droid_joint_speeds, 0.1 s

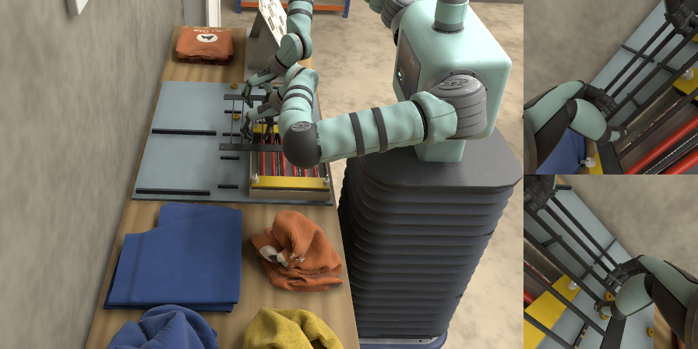R joints 98 67 -114 131 53 -70 128, 441 -193 108, 0 0 -100, 100 -1 0, 26, tips 13 20 104, 20 58 106, 6 59 105. L joints 79 26 -79 108 74 -112 135, 442 -34 108, 1 1 -100, -100 1 -1, 26, tips 13 -20 104, 20 -59 105, 6 -59 105. Torso joints 259. Base. Camera 480 1065 927, -4 -75 -66, -100 1 5

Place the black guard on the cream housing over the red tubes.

[-0.03, 0.04, 0.00, 0.05, -0.07, -0.02, 0.05, 0.87, 0.000, 0.000, 0.000, 0.000, 0.000, 0.000, 0.000, 0.000, 0.000, 0.01, 0.00, -0.01, 0.02, 0.02, -0.03, 0.04, 0.86, 0.000, 0.000, 0.000, 0.000, 0.000, 0.000, 0.000, 0.000, 0.000, 0.000, 0.000, 0.000, 0.00]
